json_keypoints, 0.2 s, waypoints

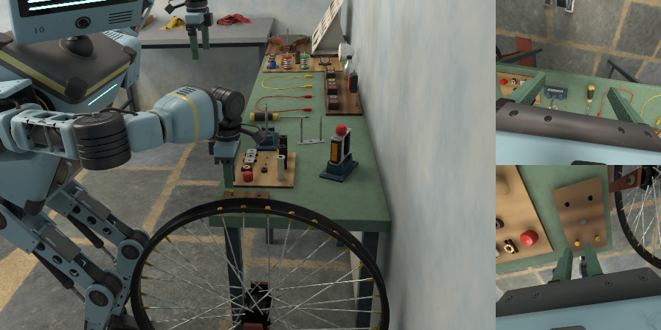R 558 -137 880, -2 0 -100, 6 -100 0, 22. L 381 287 1100, 0 0 -100, 0 100 0, 110. Base. Camera 827 -1119 1462, -19 86 -47, 98 19 -5
{"right": {"points": [559.7, -137.6, 999.7, 556.7, -116.5, 879.7, 559.1, -158.5, 879.7]}, "left": {"points": [380.5, 287.3, 1220.1, 380.6, 352.3, 1100.1, 380.6, 222.3, 1100.1]}, "base": [0.0, 0.0, 0.000]}

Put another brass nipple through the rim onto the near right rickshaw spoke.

{"right": {"points": [559.6, -137.7, 994.7, 556.7, -116.5, 874.8, 559.1, -158.5, 874.7]}, "left": {"points": [380.6, 287.3, 1219.9, 380.6, 352.3, 1099.9, 380.6, 222.3, 1099.9]}, "base": [0.1, -0.1, 0.000]}
